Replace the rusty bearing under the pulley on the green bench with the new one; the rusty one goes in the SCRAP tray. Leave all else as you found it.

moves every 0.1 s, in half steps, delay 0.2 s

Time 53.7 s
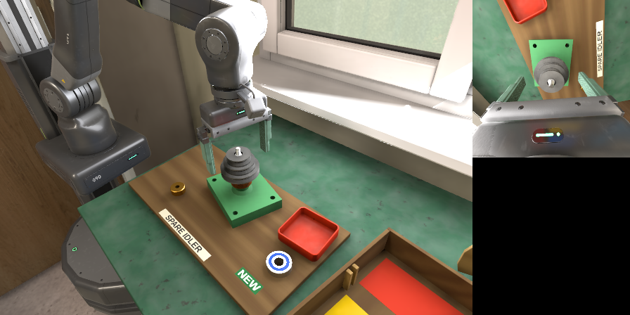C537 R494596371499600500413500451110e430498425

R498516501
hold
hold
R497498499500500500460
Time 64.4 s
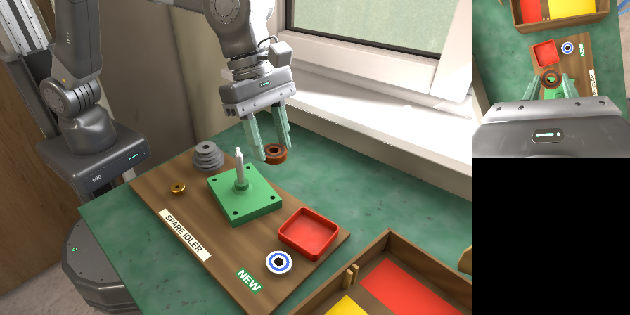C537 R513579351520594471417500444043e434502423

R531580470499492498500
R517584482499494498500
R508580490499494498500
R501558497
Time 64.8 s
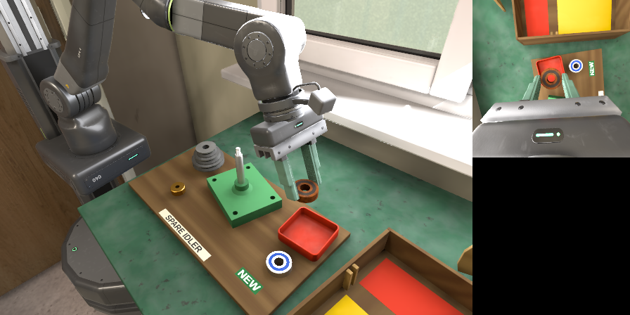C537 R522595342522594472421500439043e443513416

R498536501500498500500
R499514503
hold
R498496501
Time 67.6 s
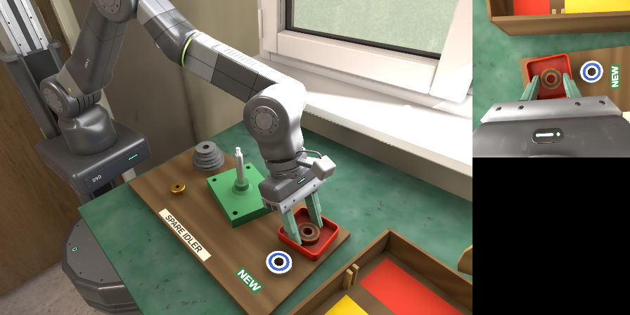C537 R523613341522593472422500437048e447518413

R480470480500558500500
R471486471500570500500
R467496469500576500500
R467498472500576500500
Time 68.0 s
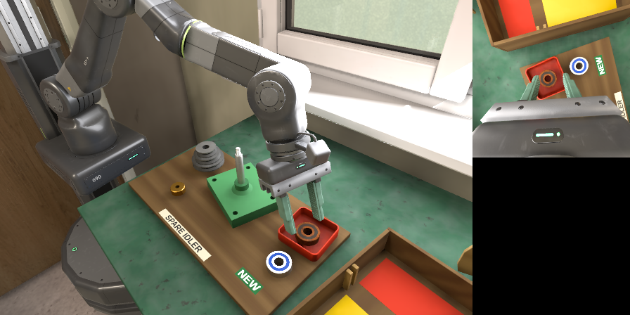C537 R519606338512594467406500467056e447519413

R468498473498576501500
R468502473498576501500
R472508476500574500500
R474516479500568500500
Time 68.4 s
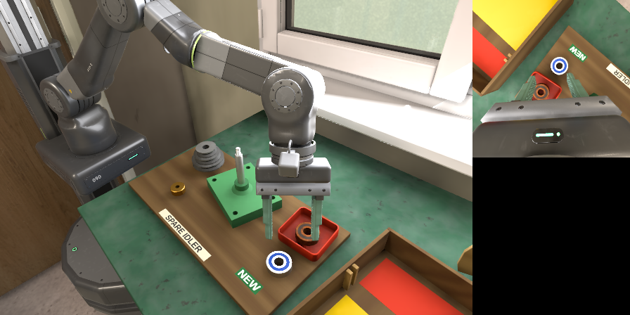C537 R513606331491593465403500525064e451527409

R482522488500548500500
R491520497500526500500
R497510502
hold
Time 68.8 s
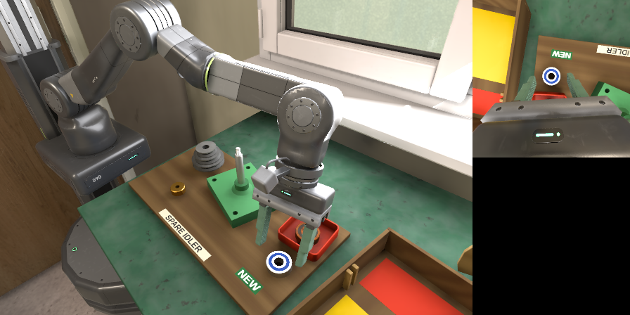C537 R508610327477593473423500564064e455537404

hold
hold
R500508500
R499518498
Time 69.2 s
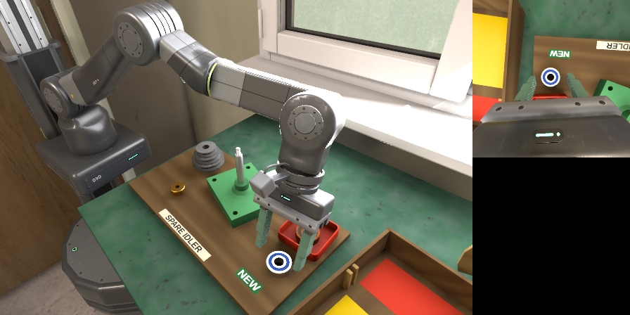C537 R508611328476593473424500565064e455537404

R499524498
R497522499
R498512501
hold
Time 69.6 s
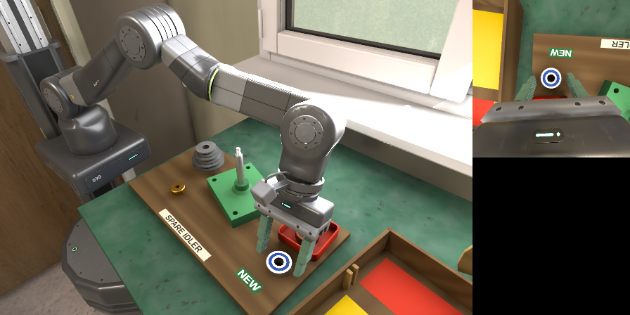C537 R508616327476593473424500565064e456539403

hold
R498498501500500500460
R498498501500500500460
R498498501500500500460
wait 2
R497498499500500500460
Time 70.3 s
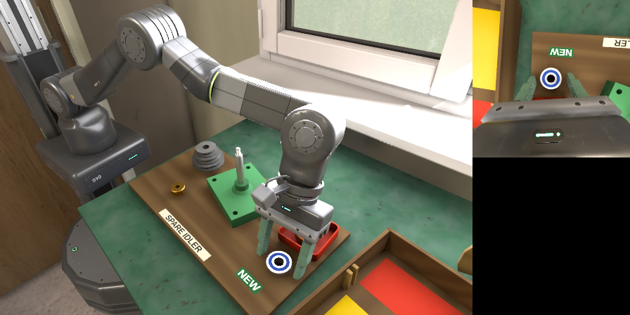C537 R508616327476593473424499565055e456540403

R497498499500500500490
R498498501500500500490
R498498501499500498490
hold
R498498501500500500500
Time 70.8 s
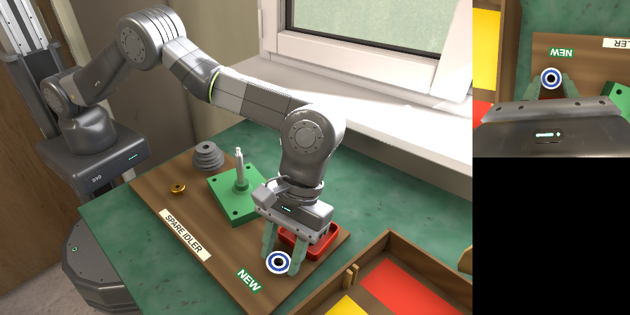C537 R508616327476593473424500565043e456539403

hold
hold
hold
hold
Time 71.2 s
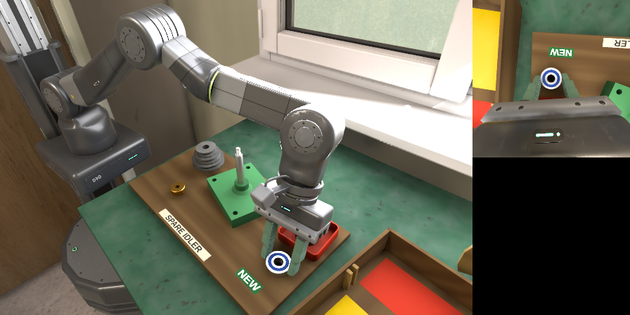C537 R508616327477593473424500565043e456539403

R498484501500498500500
R498466501500492500500
R499436506500478500500
R496414512500464500500
R491404525500454500500
R487406538500446500500
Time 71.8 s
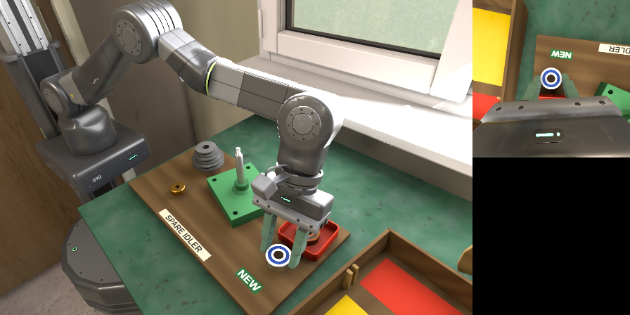C537 R508606328480593470417499555043e452530407

R482416555500442500500
R474428570500442500500
R472444581500442500500
R468460589500442500500
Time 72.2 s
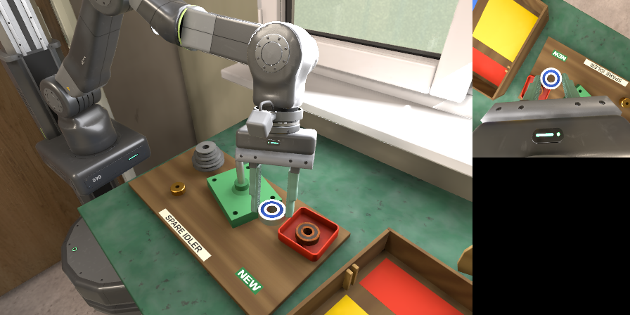C537 R505587338494593465401500516043e438508418

R466474594502444499500
R465482595502446499500
R468494586501456502500
R474502573501466502500
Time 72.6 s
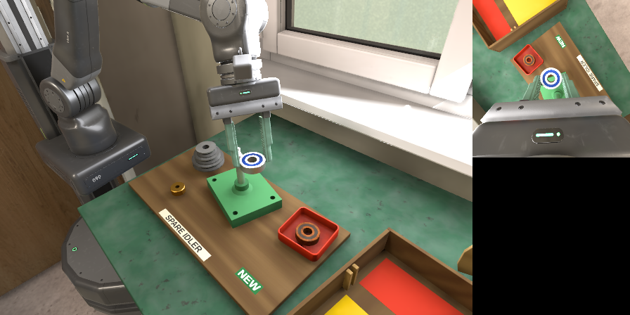C537 R498579358510593465404500473043e422492432

R484514544500478500500
R491518518502490499500
R496512505
R498502501500500500500
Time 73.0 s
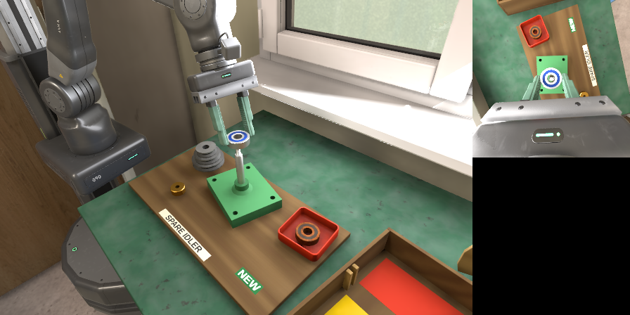C537 R494581371517593468413500451043e415488437

hold
hold
R497508499
R496520498
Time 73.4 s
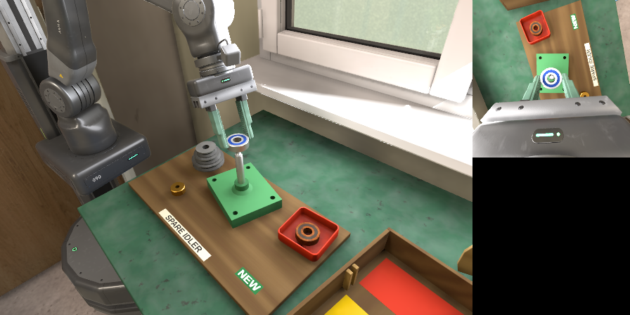C537 R494582371517593469413500451043e416488437

R497524499
R497522499
R498524501
R498528501
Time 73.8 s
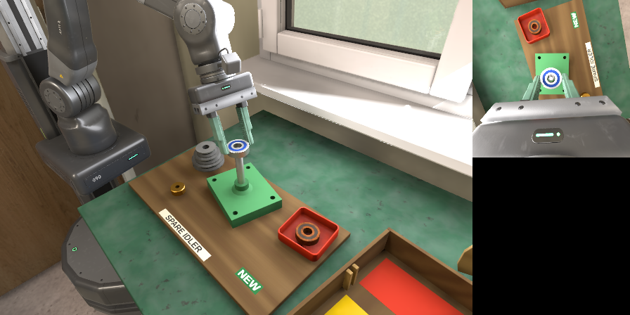C537 R494587371517593469413500451043e417489436

R498540501
R497548499
R497552499
R498552501
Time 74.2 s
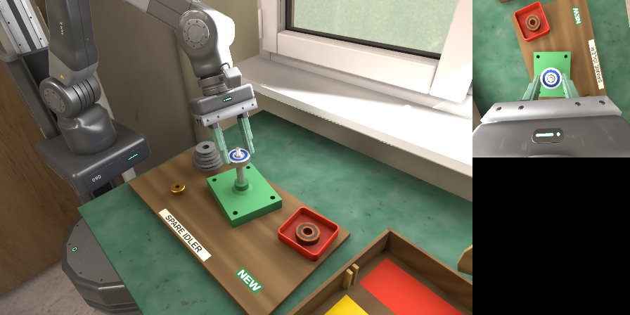C537 R494594371517593469413500451043e421491435

R498544501
R497534499
R497526499
R497520499
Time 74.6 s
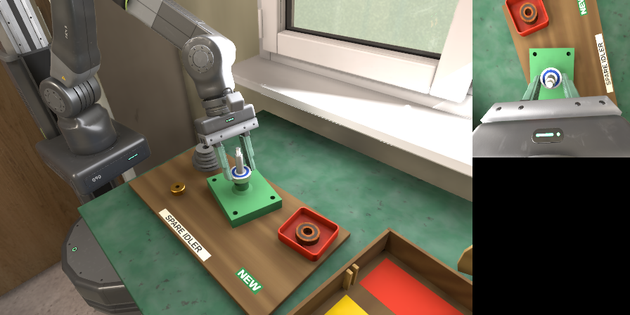C537 R494604371517593469413500451043e425493433

hold
hold
R498506501
R498500501501500502516
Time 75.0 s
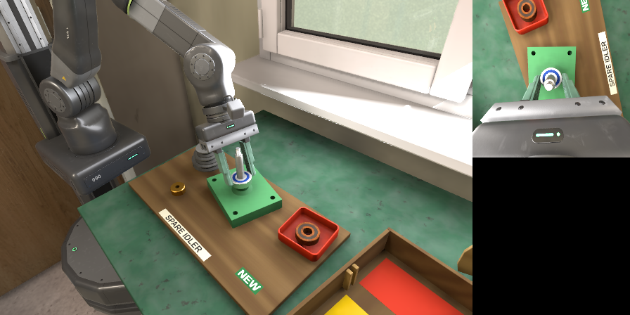C537 R494605371518593468413500451043e426494432

hold
hold
R497498499
hold
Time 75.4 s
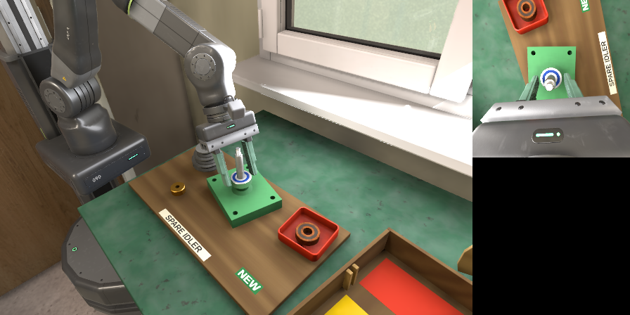C537 R494606371517593468413499451059e426494432

hold
hold
R498484504502500499500
R492472513506500501540
R472466538513500508540
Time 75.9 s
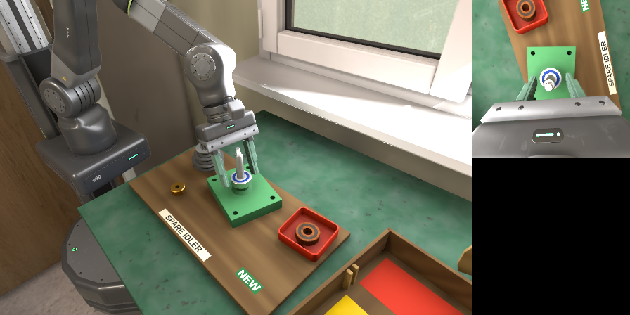C537 R493605371517593469413499451059e425493433

R451468564520500513540
R437478582527500516540
R434488592530500516540
R439498586527500516521
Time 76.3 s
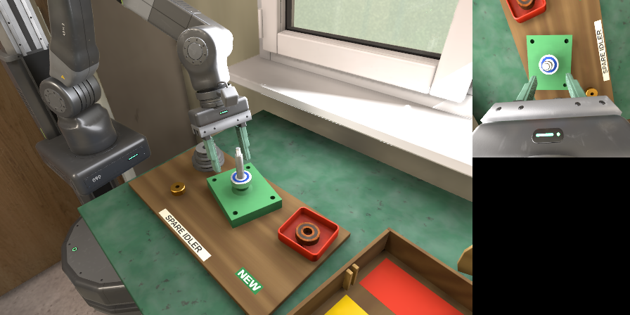C537 R486598381511597480413500451078e417488437

R447504571523500513500
R465512545516500509500
R484520520
R494516506
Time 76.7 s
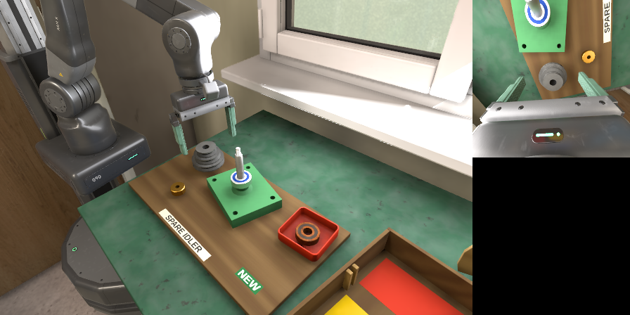C537 R474598397501600498413500451110e412485441

hold
hold
hold
R500512500
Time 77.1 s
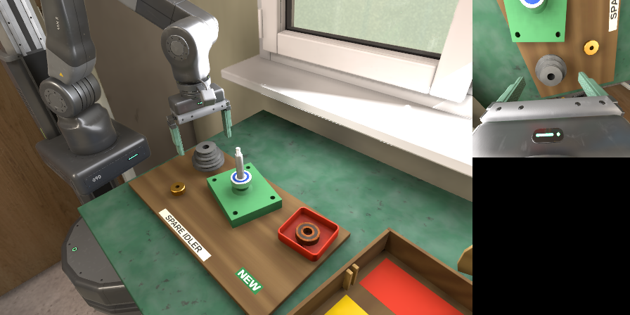C537 R473601399500600499413500451110e413486441

R500528500
R498544501
R498552501
R498548501
R500534500
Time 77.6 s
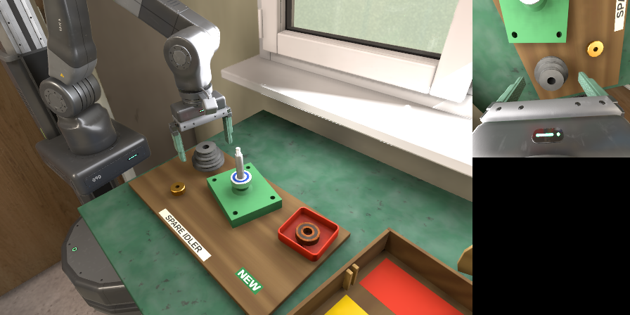C537 R473609399500600499413500451110e418488438

R500516500
R497504499
hold
R498498501502500499460
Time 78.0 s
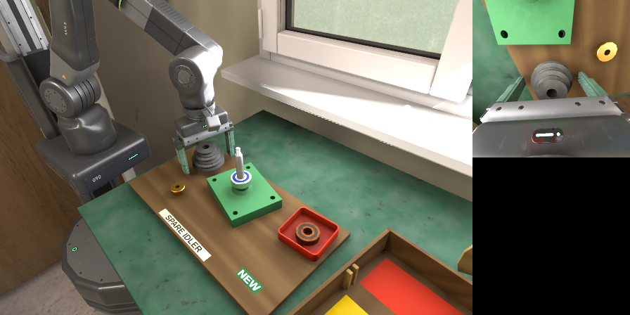C537 R474615399500600499413500451110e421490437

R498498501502500499460
R498498501500500500460
hold
R498498501500500500460
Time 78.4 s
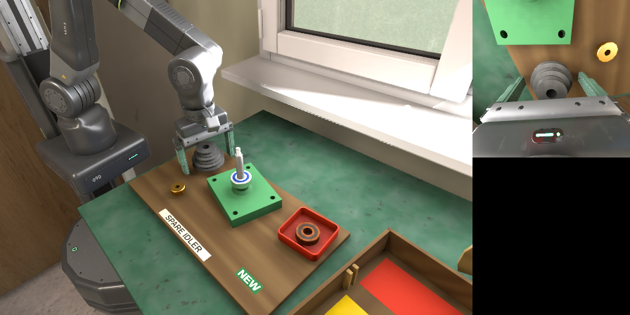C537 R473615399500600500413500451104e421490437

R498500501500500500460
R498500501500500500490
R498500501500500500490
R498500501500500500490
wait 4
R498484501
R499464498
R502434496
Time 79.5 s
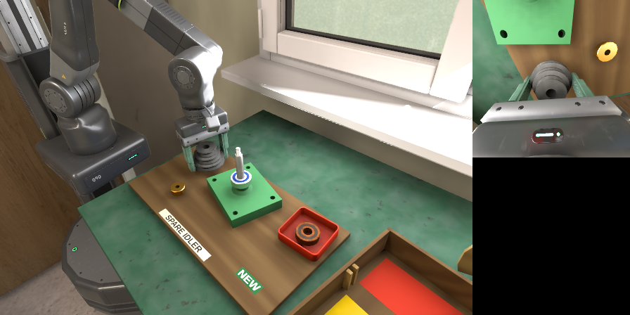C537 R473615399500600500413500451077e420490437

R506410491
R511400483
R519400471
R531410456
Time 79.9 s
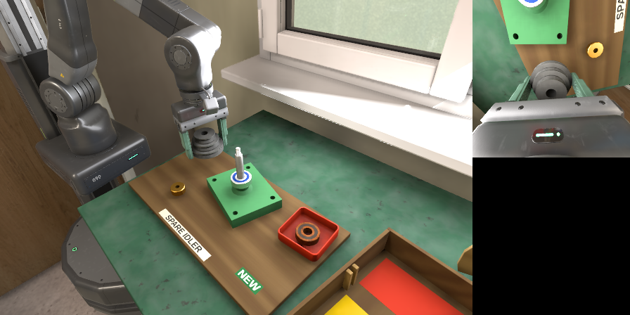C537 R474599397500600500413500451077e412486440

R539424443
R548444432
R555462423
R552482427
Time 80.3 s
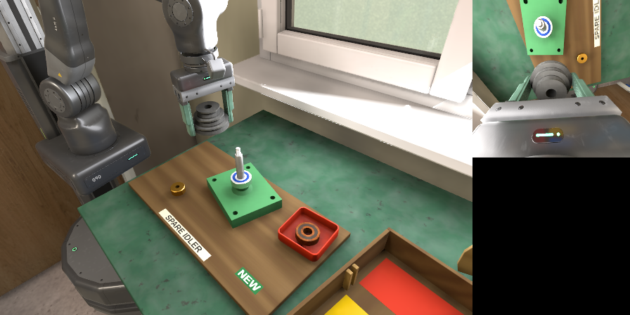C537 R482581387500600500413500451077e415488436

R543498438
R525510462
R509516484
R502510499
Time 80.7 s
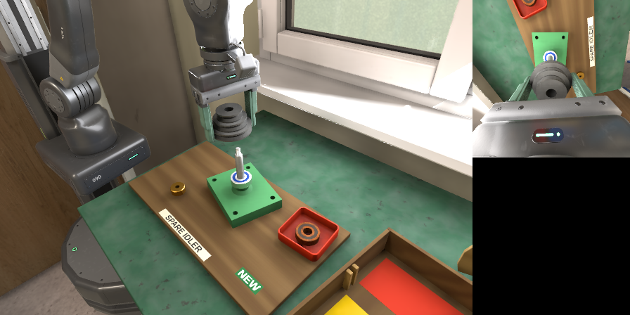C537 R493579371499600500413500451077e425495428

hold
hold
hold
R497508502
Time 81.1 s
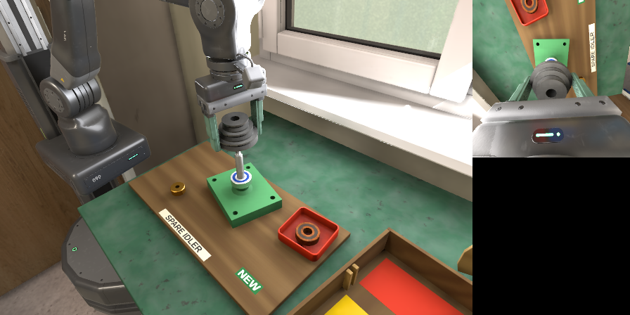C537 R494581371500600500413500451077e425495427

R496518501
R497522499
R498520501
R498522501
R498524501
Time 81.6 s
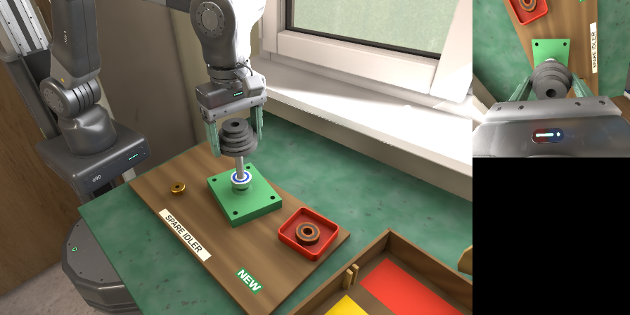C537 R493586371500600500413500451077e426496427

R498532501
R498538501
R498542501
R498538501
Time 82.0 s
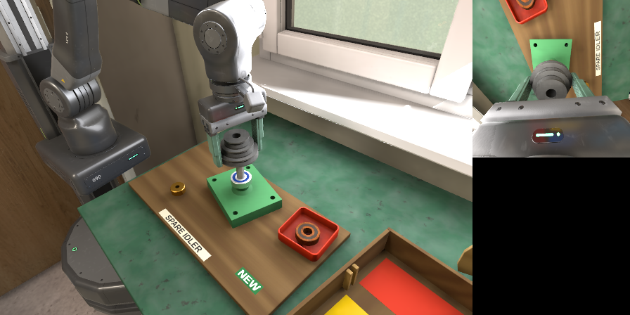C537 R494593371500600500413500451077e429498425

R498526501
R496516501
R497506499
hold
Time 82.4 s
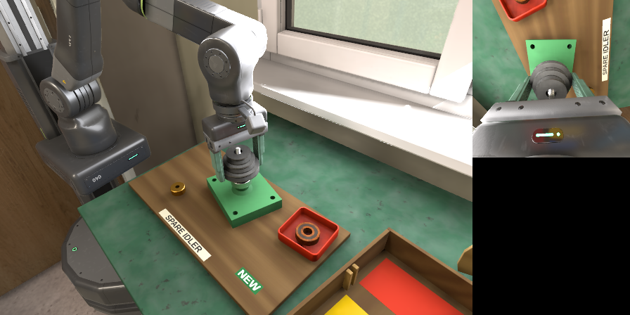C537 R493601371500600500413500451077e431499424

hold
R498504501500500500533
hold
hold
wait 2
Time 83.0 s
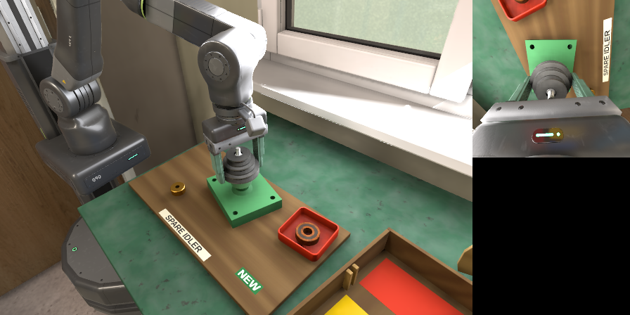C537 R493601371500600500413500451082e431499424

hold
hold
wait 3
R498482501
R496464501500500500460
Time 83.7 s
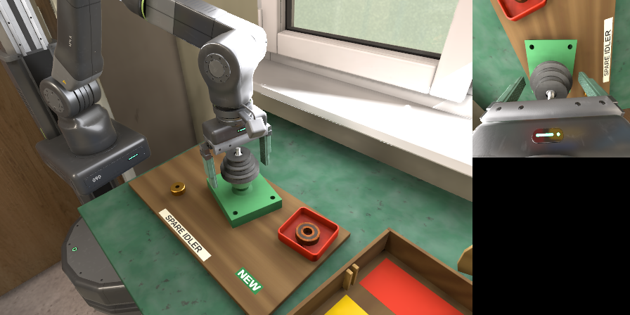C537 R493601371500600500413500451110e431500424

R491436501500500500460
R485416503500500500460
R466418506
R445434510
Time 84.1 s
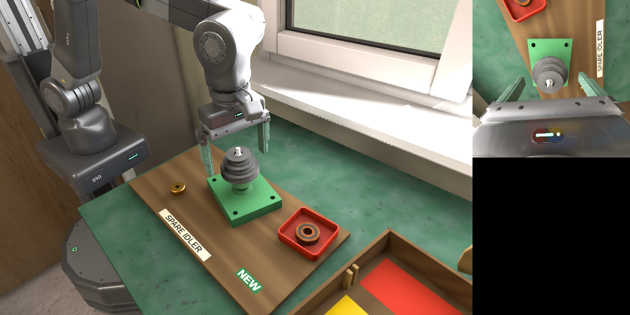C537 R492589371500600500413500451110e426496427

R421462514500500500460
R405490515500500500480
R401516518
R406536517
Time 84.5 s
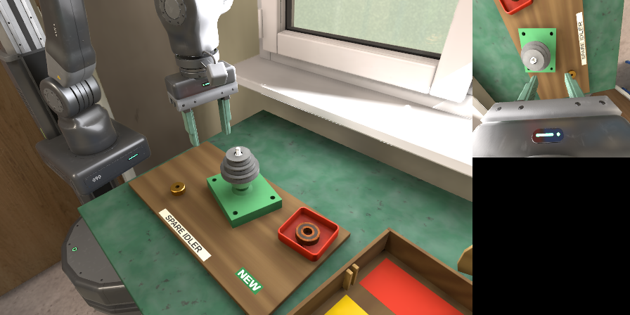C537 R476580374500600500413500451053e412487432

R427562513
R449584510
R471596507
R483592504
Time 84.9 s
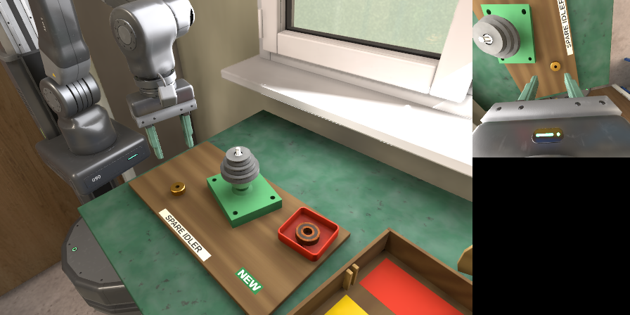C537 R460593376500600500413500451053e406485434

R491568501
R496542501
R498520501
hold
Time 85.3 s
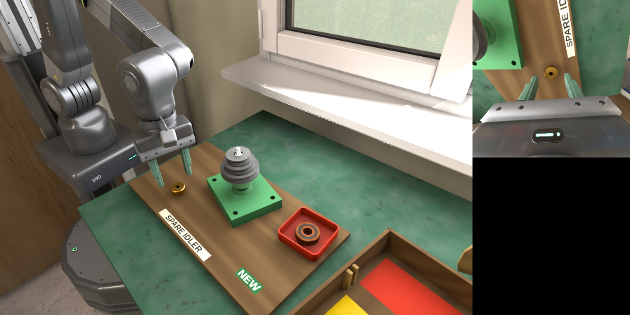C537 R457609377500600500413500451053e412488429

hold
hold
R500510500
R501524502
R501530502
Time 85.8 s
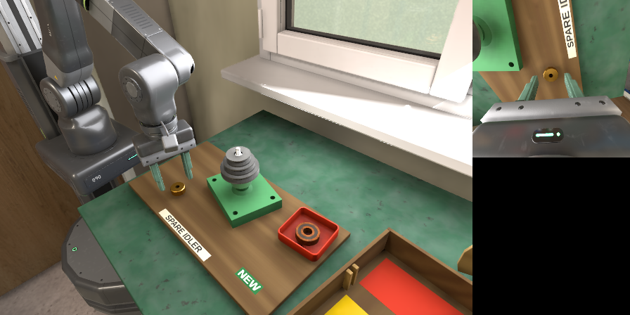C537 R457611377500600500413500451053e413489428

R500526500
R498516501
hold
hold
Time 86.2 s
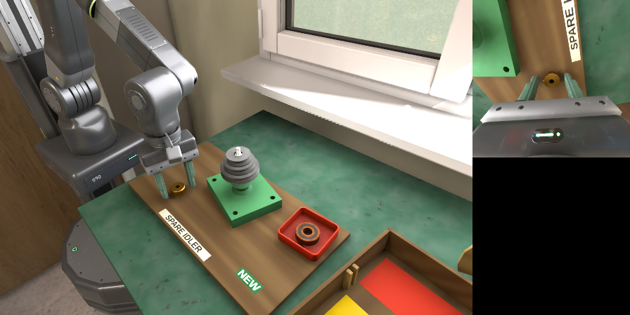C537 R458617377500600500413500451053e416491426

R498498501500500500460
R498498501500500500460
R498498501500500500460
R498498501500500500460
R498498501500500500468
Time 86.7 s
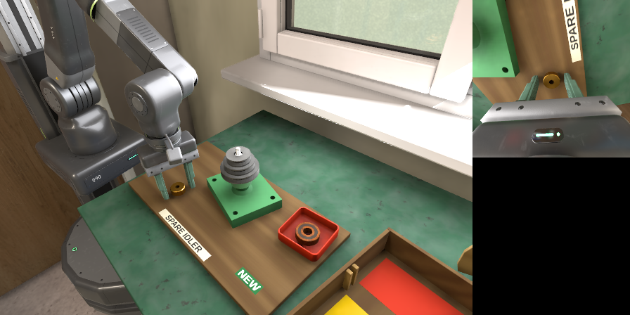C537 R458617377500600500413500451032e416491426

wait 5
R498486501
R500470500500498500500
R503446501500494500500
R507426500500490500500
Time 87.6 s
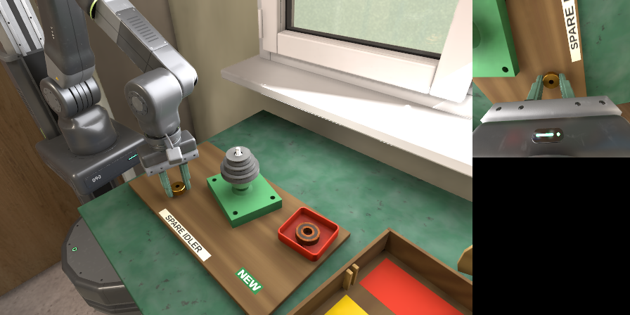C537 R458615377500600500413500451032e415490427

R513412498500486500500
R526410495500484500500
R541416492500484500500
R552424492500482500500
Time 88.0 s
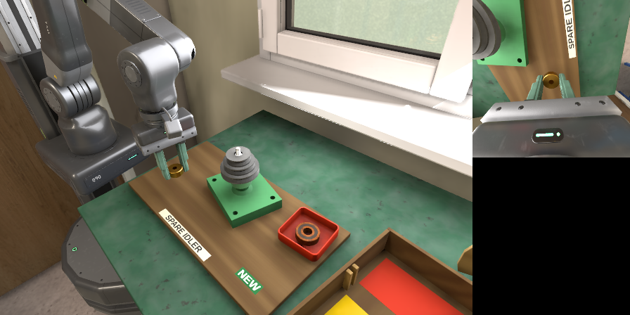C537 R460598376500600500418500443032e408486432

R565438490500482500500
R578452487500482500500
R587468486500484500500
R587480486500486500500
